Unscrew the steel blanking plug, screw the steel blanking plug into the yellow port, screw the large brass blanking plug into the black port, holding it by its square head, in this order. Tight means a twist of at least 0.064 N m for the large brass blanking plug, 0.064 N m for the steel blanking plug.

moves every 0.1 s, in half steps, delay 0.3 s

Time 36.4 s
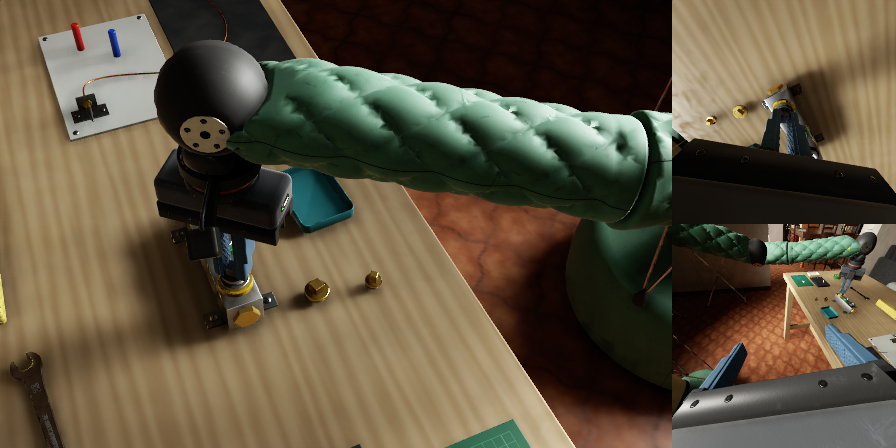C550 R545609513513538408406474476110e603675628 L478658367500600500407500538011e605618370

L504500500500534500500
L504500500500534500500
L504500500500534500500
L504500500500534500500
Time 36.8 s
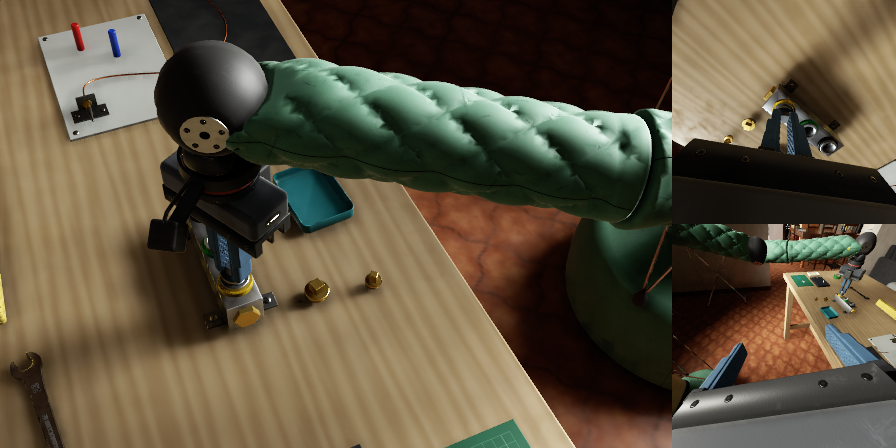C550 R545609513513538408406474476110e603675628 L478658367500600500423500564011e605618369

L504500500500534500500
L504500500500534500500
L504500500498534499500
L504500500498538499500
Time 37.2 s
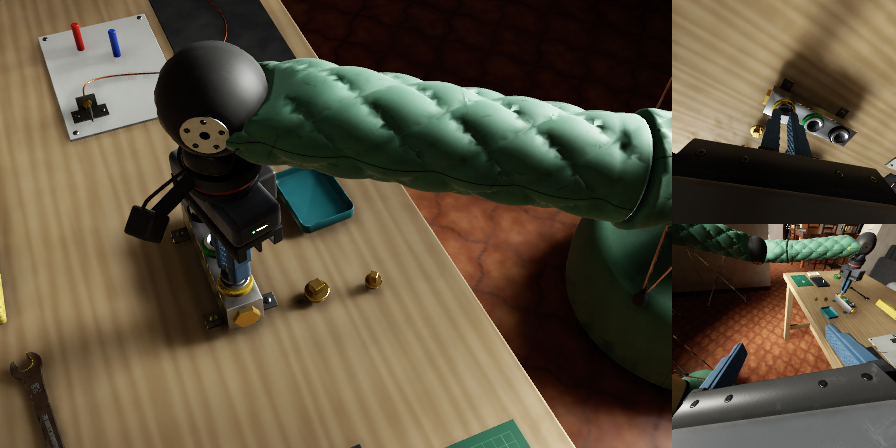C550 R545609513513538408406474476110e603675628 L478658367500600500442500582011e605617368

L504500500500562500500
L504500500500588500500
L504500500500598500500
L504500500500602500500
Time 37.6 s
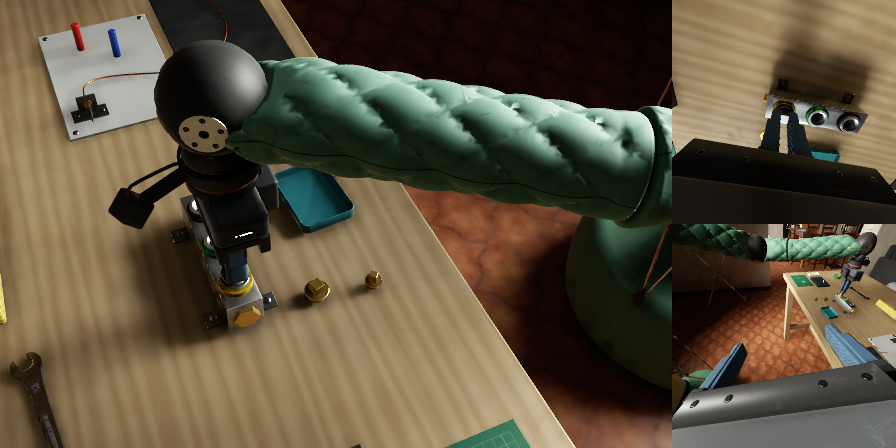C550 R545609513513538408406474476110e603675628 L478658367500600500467500594011e605615368

L504500500500600500500e482490513
L504500500498602499500
L504500500498602499500
L504500500501598498500
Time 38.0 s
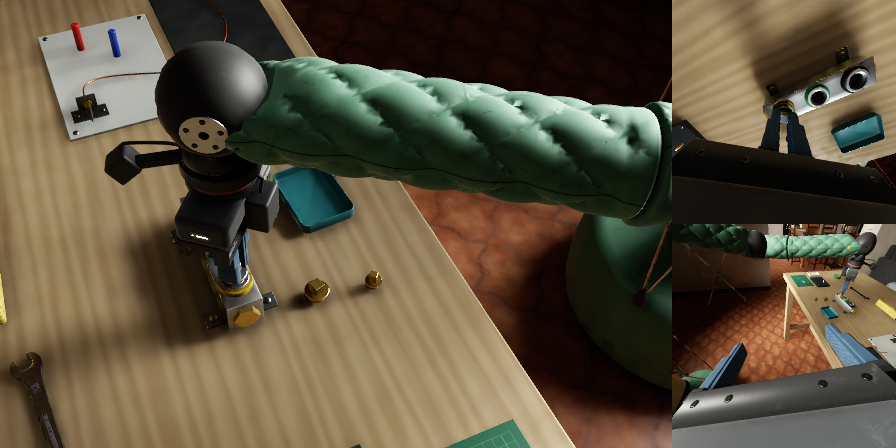C550 R545609513513538408406474476110e603675628 L478658367499600500536500593011e606612366

L504500500501572498500
L504500500500550500500
L504500500500536500500
L504500500498534499500
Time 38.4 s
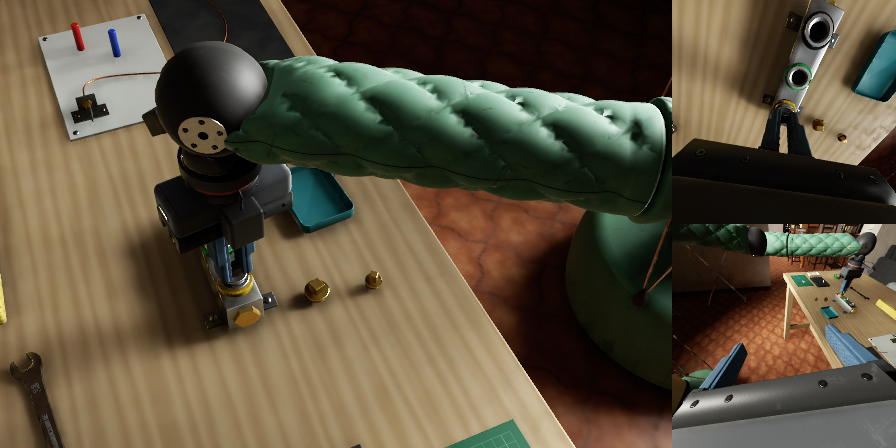C550 R545609513513538408406474476110e602675628 L478658367499600500586501551011e606609364

L504500500500534500500
L504500500501538498500
L504500500499562497500e482498522
L504500500500586500500
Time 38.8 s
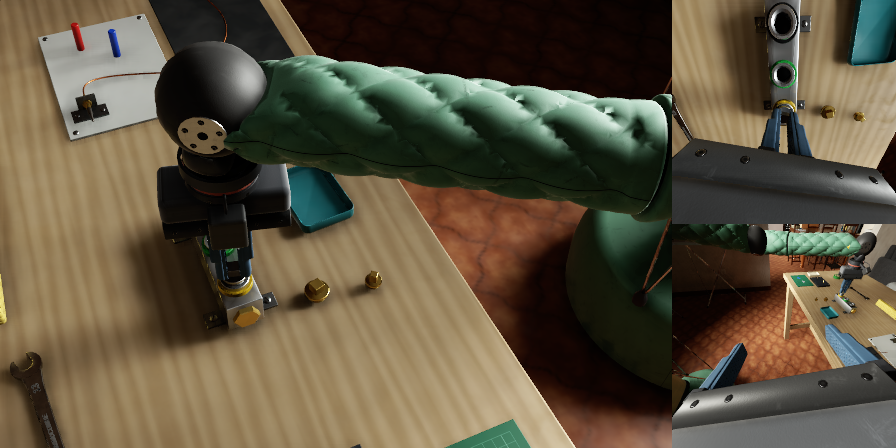C550 R545609513513538408406474476110e602675628 L478658367499600500599501512011e606608364

L504500500500600500500
L504500500500596500500
L504500500500558500500
hold
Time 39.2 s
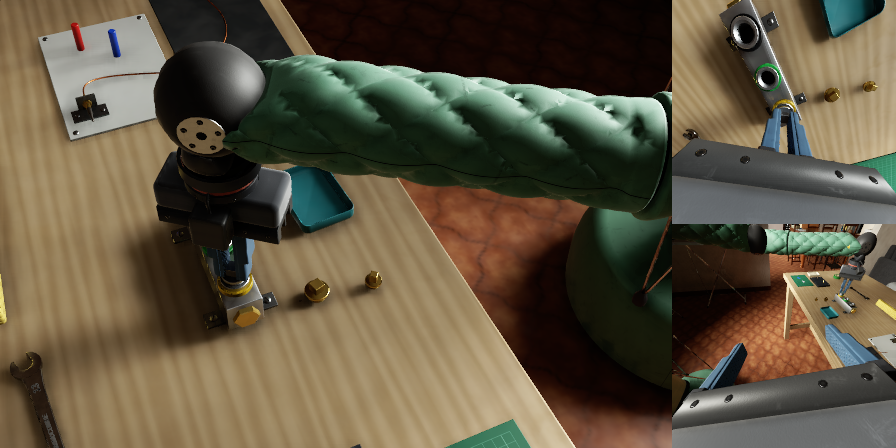C550 R545609513513538408406474476110e603675628 L478658367499600500595500467011e606607363

hold
hold
L504496500
hold
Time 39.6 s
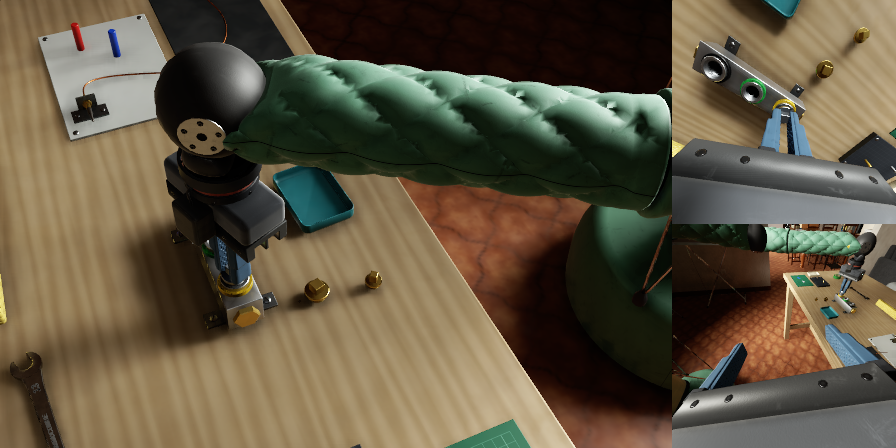C550 R545609513513538408406474476110e603675628 L478658367499600500570501429011e606605363

hold
hold
L504496500500500500512
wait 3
L502498501500484500500
L502500501500444500500
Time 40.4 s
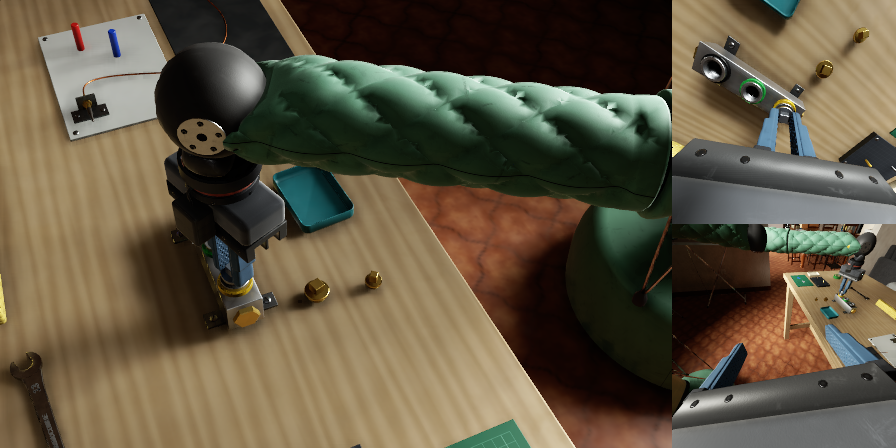C550 R545609513513538408406474476110e603675628 L478658367499600500570501428017e606605363

L502498501500410500500
L502498501500396500500
L504498502500398500500
L504496502500396500500
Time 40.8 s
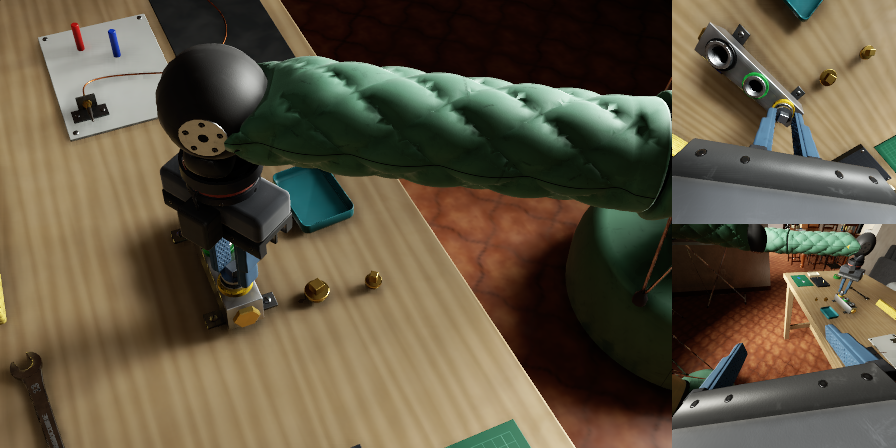C550 R545609513513538408406474476110e603675628 L478658367500600500582500443023e606606363

L503494499500398500500e482514527
L503496499500398500500
L502498501500396500500
L504498502500396500500
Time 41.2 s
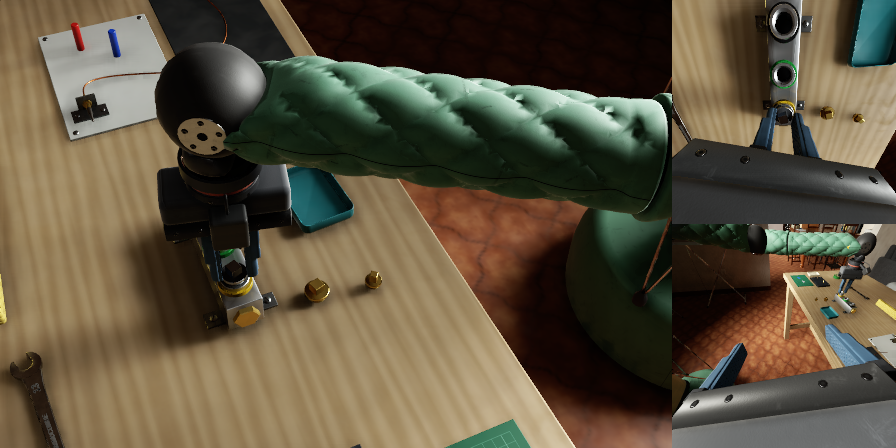C550 R545609513513538408406474476110e603675628 L478658367500600500598500518023e606607364

L504498502500398500500
L502496501500400500500
L502496501499396502500e482516527
L503498499499396502500
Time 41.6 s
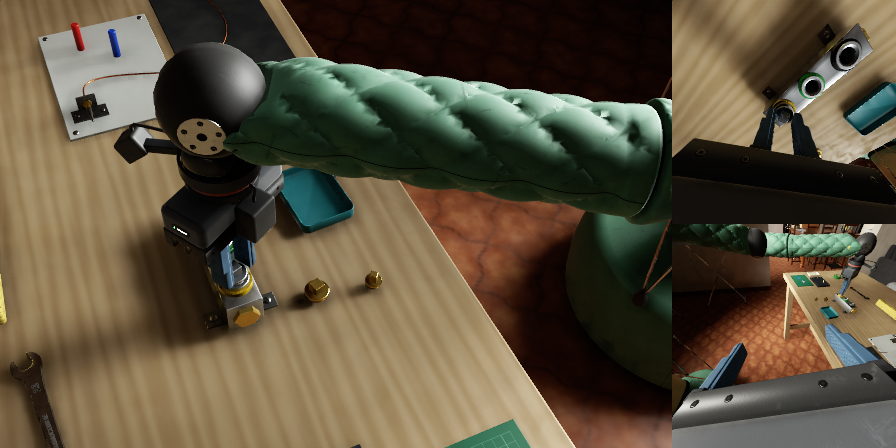C550 R545609513513538408406474476110e603675628 L479658367500600500549500587023e606610365

L504498500500396500500
L503496499500396500500
L502496501500398500500
L502496501500398500500e480514530
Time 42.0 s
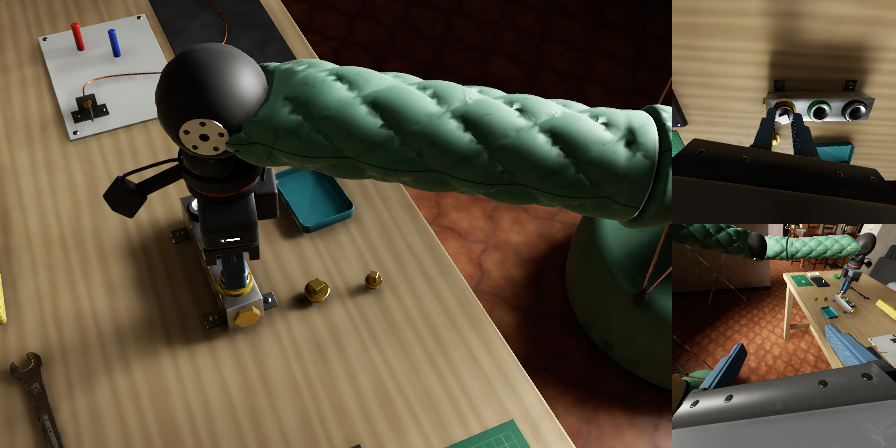C550 R545609513513538408406474476110e603675628 L478658367500600500483500598023e606614367

L504498502500398500500
L504500502500396500500
L502496501500400500500
L502496501500396500500
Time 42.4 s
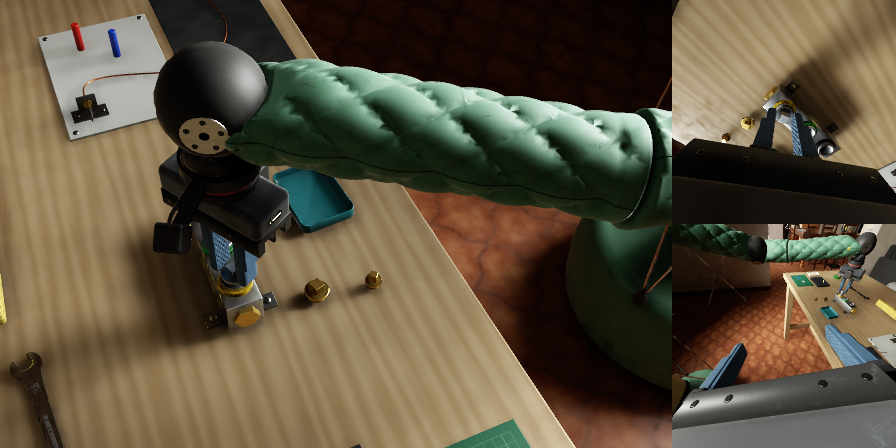C550 R545609513513538408406474476110e603675628 L478658367500600500413500548023e605617368

L503498499500396500500
L503498499500396500500e481514533
L504498500500412500500
L504498502500454500500
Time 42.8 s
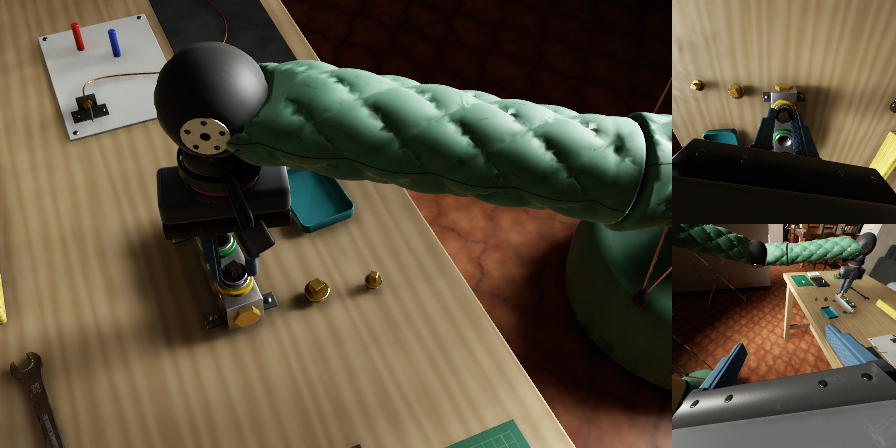C550 R545609513513538408406474476110e602675628 L478658367500600500404500473023e605620371

L503496499
hold
L503496499500500500477
hold
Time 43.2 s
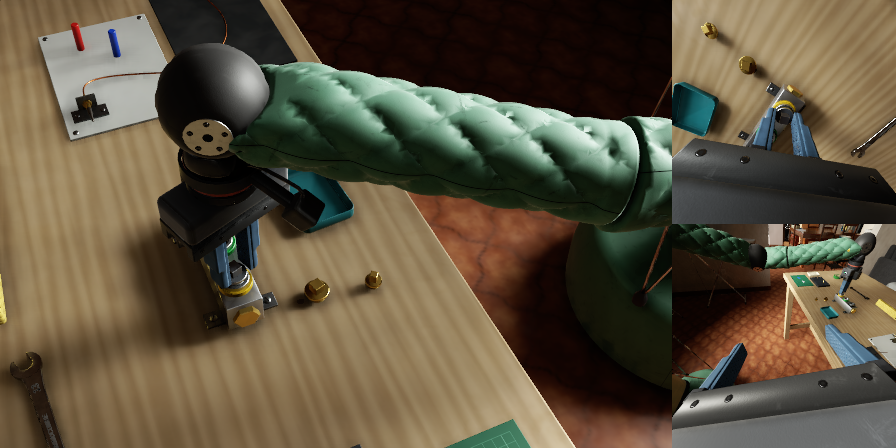C550 R545609513513538408406474476110e602675628 L478658367500600500429500430023e604623373

hold
hold
hold
hold
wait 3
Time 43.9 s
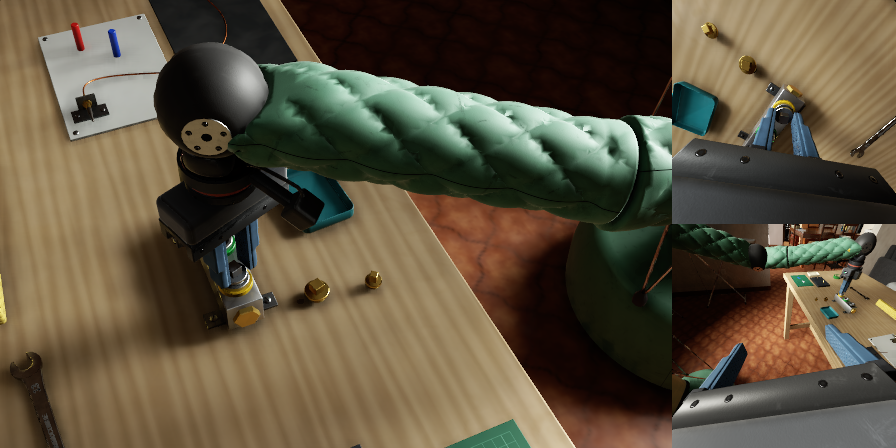C550 R545609513513538408406474476110e603675628 L478658367500600500429500430023e604623373

hold
L504498502500544500500
L504498502500588500500
L502498501500602500500
L502498501500602500500
L504498502500604500500
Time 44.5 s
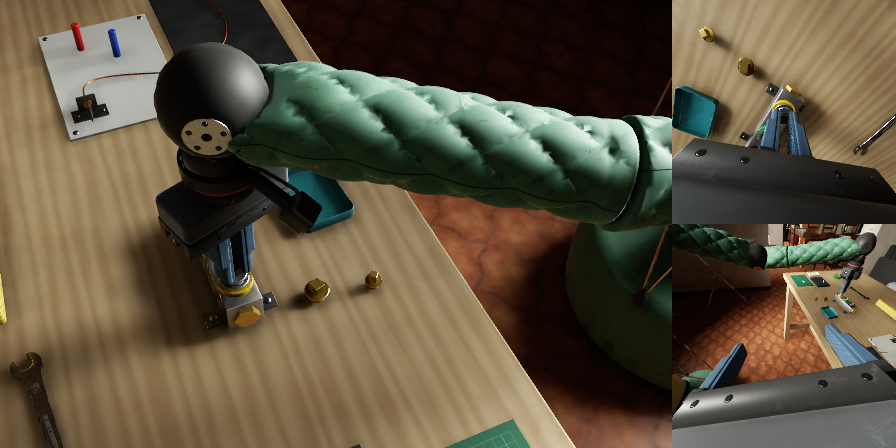C550 R545609513513538408406474476110e602675628 L478658367500600500426500433011e604622373

L504498502500604500500e487486509
L504498502500604500500
L504498502500604500500
L504498502500602500500
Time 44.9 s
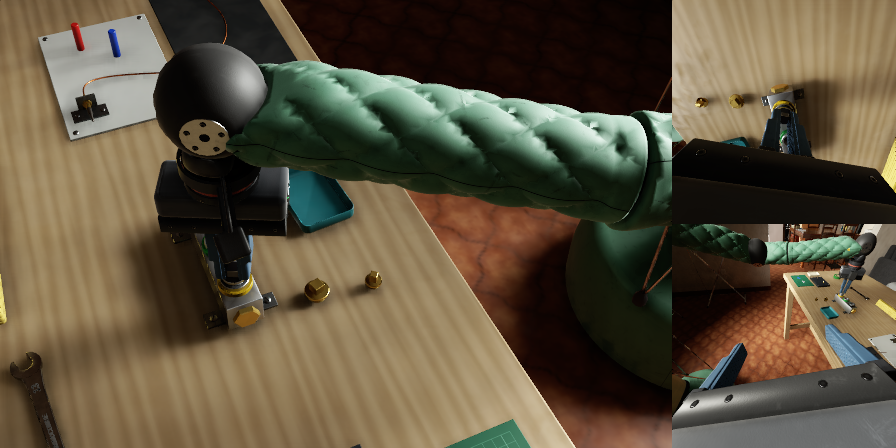C550 R545609513513538408406474476110e603675628 L478658367500600500401500513011e605618370

L504498502500604500500
L504498502500602500500
L504498502500602500500
L504498500500602500500e484490514
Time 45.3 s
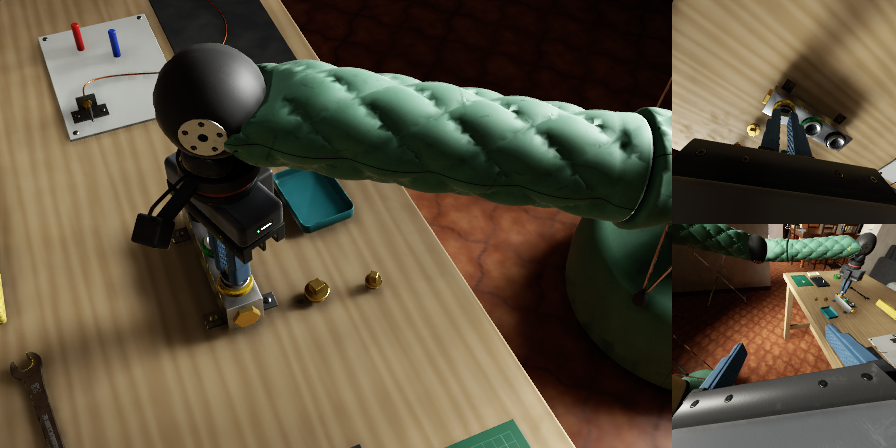C550 R545609513513538408406474476110e602675628 L478658367500600500432500574011e605615368

L504498500500604500500
L504498502500602500500
L504498500500604500500
L504498500500602500500
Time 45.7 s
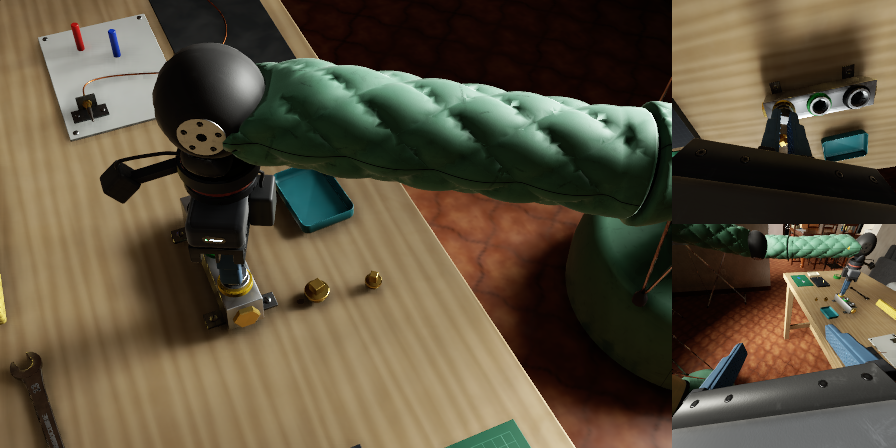C550 R545609513513538408406474476110e602675628 L478658367500600500514500599011e605612366

L504498500500604500500
L504498500500604500500
L504498500500602500500e485496517
L504498500500602500500
